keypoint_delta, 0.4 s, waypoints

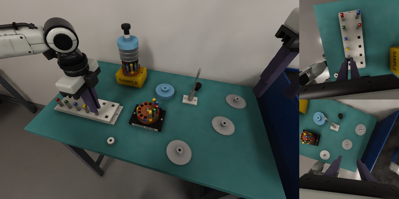R 295 234 233, 0 100 0, 100 0 -8, 60. L -197 398 311, 0 100 0, 27 0 96, 9. Base. Head 5 49. Camera 462, 0 75 66, 100 0 0

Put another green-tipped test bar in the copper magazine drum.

R500500500 L510421502495501492507501508 B500500500
